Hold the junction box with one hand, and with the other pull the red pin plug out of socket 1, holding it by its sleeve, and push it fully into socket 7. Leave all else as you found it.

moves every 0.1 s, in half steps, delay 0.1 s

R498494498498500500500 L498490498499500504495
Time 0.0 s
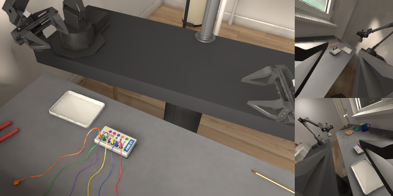C546 R440608406580508441441519422066 L560611363400509501500489599066

R504502488499498506500 L484498496498500498500
R512518475502496512500 L463510492497502492491
R522534459507494523500 L435524488494504483500
R533548444511490532500 L409532487494506475491
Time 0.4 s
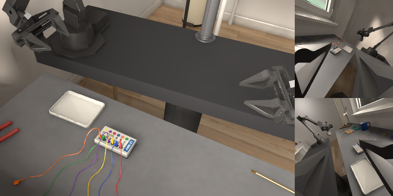C546 R442611404581513442441518421066 L556614362401514502500489599053

R538556435513488538500 L395536482492508471500
R543560430514488542500 L388540479491508468492
R543562426514488544500 L386542479489508468500
R544562424514488544500 L384544479489508468492
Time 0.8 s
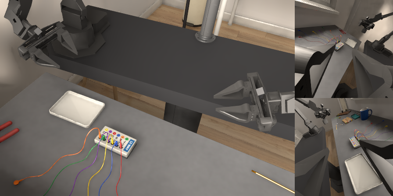C546 R449621394579535450443513419066 L540623360405532505502492600036

R544562422512488544500 L382544480489508468500
R544560424512488544500 L380544480489508468493
R542558423512488544500 L380542480487508468500
R540556423512488544500 L379540482484508469500
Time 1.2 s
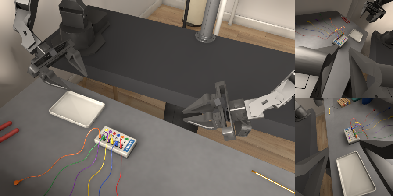C546 R456632383571557460446508416066 L522632357414551507504492600021

R540556421512486544500 L379538482484512469500
R540554421510486544500 L379538482482514469500
R539550425508486542500 L388534479484514471500
R534542434507488535500 L404528480483512475500
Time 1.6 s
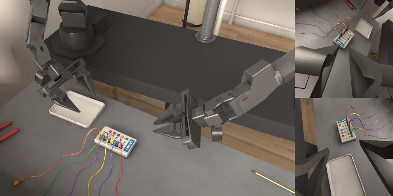C546 R463643372558576470451504413066 L504642354426567509507494600021

R528530446504490529500 L424516483485510482500
R521518457501492522500 L442506485488508486500
R513508468500494516500 L457496490491506493500
R508500475 L471488494492504497500
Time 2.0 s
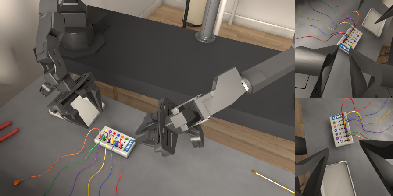C546 R467649367549584476454501411066 L495647352435575508510498599021

R505496481
R502492486496498501500
R504488488
hold
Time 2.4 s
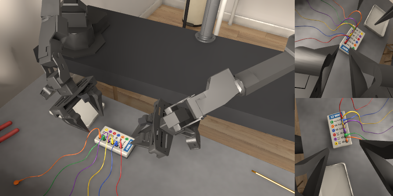C546 R467650365547585477455501411066 L494647351436576507511500599021

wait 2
R513506496498500500500 L481490505495502505500
R520526501500500498500 L472504510491502509500
R530544500 L461518516
R537552497501500496500 L455524520490502511500
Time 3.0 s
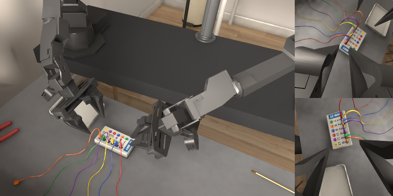C546 R469653366547585478455501411066 L492651352435576506512502599021

R536548489 L455524518493502509500
R533538481498502498500 L458518512493502509500
R528526478 L465508507
R522512477 L469498502
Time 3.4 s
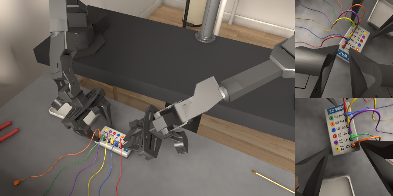C546 R473662365548585479455503411066 L487658355434575504513506599021

R515504480 L476490498
R511498483 L480484499
hold
hold
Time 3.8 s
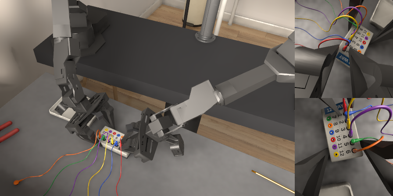C546 R475664364548585479455503411066 L485660354434575504513506599021

L486476500
hold
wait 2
R502488486 L488460502
R498488486496500499460 L490448502499500508500
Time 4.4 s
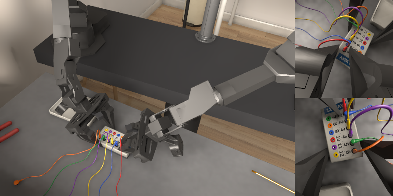C546 R475664364548585479455503411066 L485660354434575504513506599021

R498488486496502499460 L490446502
R498486486496502499460
R498488488496502499490
R498490490498502500490 L488446502499500510479
R496502501502500500490
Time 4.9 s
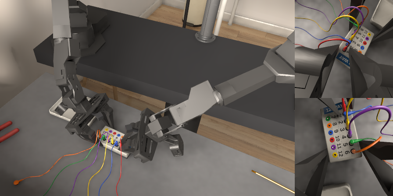C546 R475664364548585479455503411059 L485660355434575504513506599021

R494516513506500501500
R493524519508500501500
R493528523510500503500
R492530525
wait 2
L482432497496500512500
L478420497496500514500
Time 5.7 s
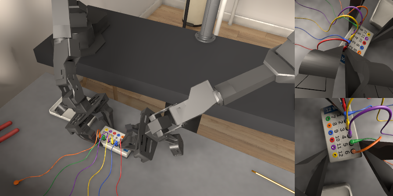C546 R474664364548585479455503411060 L485660355434575504513505599004

L477412495496500516500
L477404495
L477402495
L477400495497498518500
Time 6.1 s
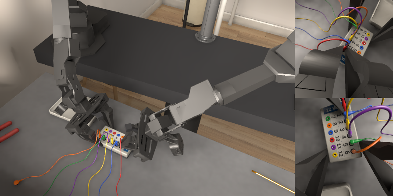C546 R474664364548585479455503411060 L485660355435575504513506599004

L477398495
L477394495
L475390494495500519500
L475384494495500521500
L473378494
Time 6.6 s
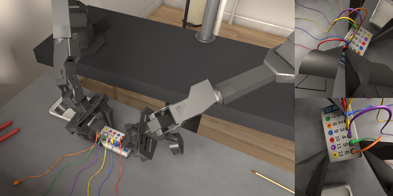C546 R474664364548585479455503411060 L485659355435576504513505599004

L473372494
L473372494495498523500
hold
hold
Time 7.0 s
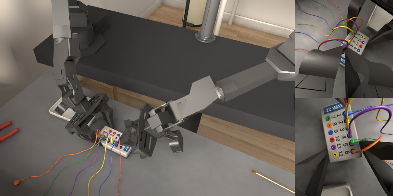C546 R474664364548585479454503411060 L483652354432573503512507599004

hold
L496442512499500508500
L505450521499500506500
L513454532499500504500
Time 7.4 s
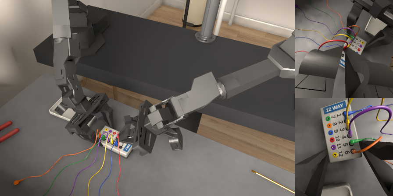C546 R474664364548585479454503411060 L483651354431573503512507599004

L516456539499500504500
L515456537499502506500
L512458530499502506500
L505460521
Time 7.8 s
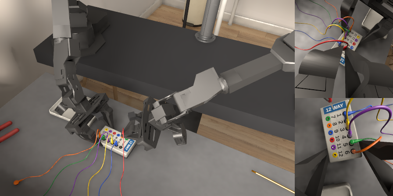C546 R474664364548585479454503411060 L487653360433575504512506599004

L500464512
L499474508499500506500
L499484506499500504500
L497482504
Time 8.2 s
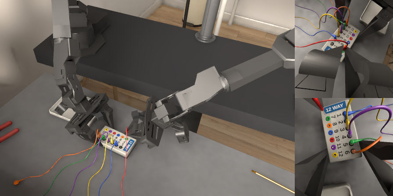C546 R474664364548585479454503411060 L489656362434575505513505599004

L495480503
hold
hold
hold
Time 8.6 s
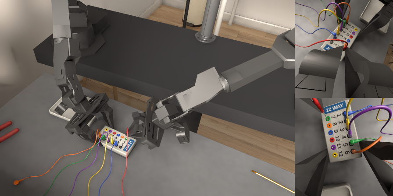C546 R474664364548585479454503411060 L489657362435575504512505599004

hold
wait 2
L492474499
L492474499497502506500
L492480497
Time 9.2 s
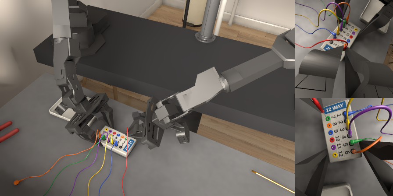C546 R474664364548585479454503411060 L489657362435575505513505599004

L492484497
L492488497
L492490497
L490488497
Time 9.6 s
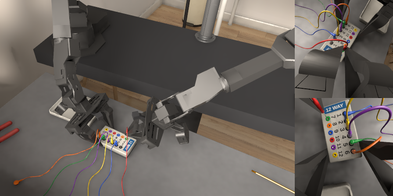C546 R474664364548585479454503411060 L489657362434575505513506599004

L488486496499498506500
L490490497499498504500
L494500497500500502500
L498508498500500500500
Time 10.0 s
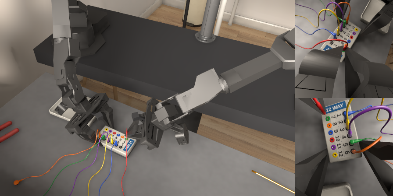C546 R474664364548585479454503411060 L489658362434575504513506599004

L502514498500500498500
hold
hold
hold
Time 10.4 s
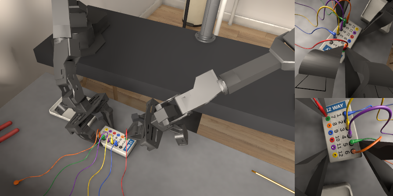C546 R474664364548585479454503411060 L489659362434575504513506599004

hold
L506514499503500496500
L510522498503502494500
L512532498
L516540498503502492500
L518546499
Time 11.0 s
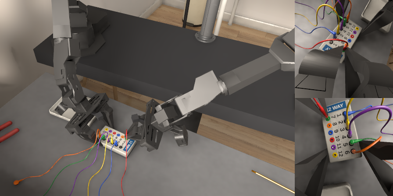C546 R474664364548585479454503411060 L489659362434575505514505599004

L518548499501500490500
L520544499
L520546501
hold
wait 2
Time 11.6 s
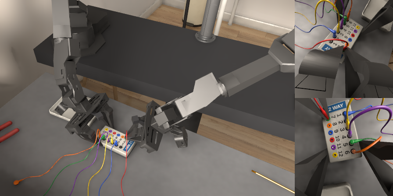C546 R474665364548585479454503411060 L489660362434575505514505599004

R499506506502500500500 L505504497500500498500
R501486492496500499510 L491470495499500504517
R503482490494500499500 L489462494499500506500
R503480490494500499500
L488462484
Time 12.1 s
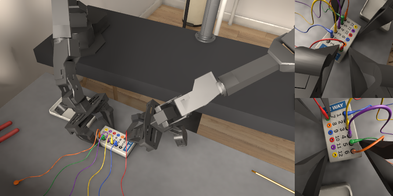C546 R474665364548585478454503411066 L489660363434575506514505599021

R501478490 L487460490
R497468495 L493450491
R488454500 L503436490499498510500
R477432507 L516418488
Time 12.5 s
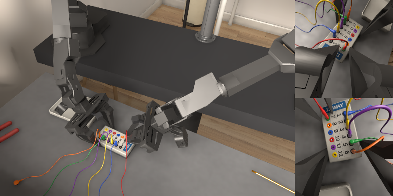C546 R474664365548585479454503411066 L489660362434575506514504599021

R466410509 L530396488497498510540
R456392514 L541378486497498510540
R450384521 L550372487497500510536
R448380525 L554372488
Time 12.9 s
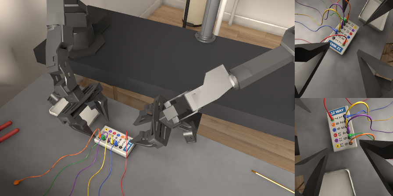C546 R468653367548585478454503411066 L496650361434575505514505599066

R448382525 L555376486
R455390518 L548388487
R464402511492500501500 L540402490
R475422502 L529422494
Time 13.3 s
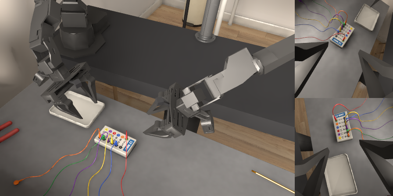C546 R461639371548585479454504411066 L504638360433574505514505599066

R484436496 L519438497
R491450493 L508448497
hold
L501458496
